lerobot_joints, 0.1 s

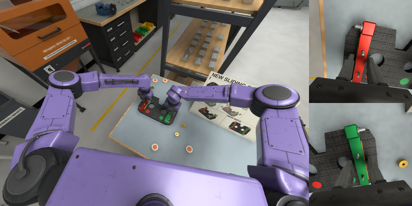R joints 95 21 62 98 70 75 73, 455 -47 41, 0 -1 -100, -32 -95 1, 36. L joints 90 33 68 91 -68 -80 -118, 515 134 40, 0 0 -100, -32 -95 0, 33. Torso joints 825. Base. Head 9 58. Camera 119 11 676, 52 8 -85, 16 -99 0
{"right_j1.pos": 94.8, "right_j2.pos": 21.3, "right_j3.pos": 61.7, "right_j4.pos": 97.8, "right_j5.pos": 70.1, "right_j6.pos": 74.8, "right_j7.pos": 73.2, "right_grip.pos": 38, "left_j1.pos": 89.6, "left_j2.pos": 33.1, "left_j3.pos": 67.7, "left_j4.pos": 91.2, "left_j5.pos": -68.2, "left_j6.pos": -79.7, "left_j7.pos": -117.7, "left_grip.pos": 35, "t1.pos": 825.2, "forward.pos": 0.0, "left.pos": 0.0, "turn_left.pos": 0.0, "pan.pos": 9.0, "tilt.pos": 58.1}

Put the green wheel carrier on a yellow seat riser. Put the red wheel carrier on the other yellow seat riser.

{"right_j1.pos": 94.7, "right_j2.pos": 21.3, "right_j3.pos": 61.7, "right_j4.pos": 97.7, "right_j5.pos": 70.1, "right_j6.pos": 74.8, "right_j7.pos": 73.1, "right_grip.pos": 45, "left_j1.pos": 89.5, "left_j2.pos": 33.0, "left_j3.pos": 67.7, "left_j4.pos": 91.0, "left_j5.pos": -68.2, "left_j6.pos": -79.7, "left_j7.pos": -118.1, "left_grip.pos": 45, "t1.pos": 825.2, "forward.pos": 0.0, "left.pos": 0.0, "turn_left.pos": 0.0, "pan.pos": 9.0, "tilt.pos": 58.1}
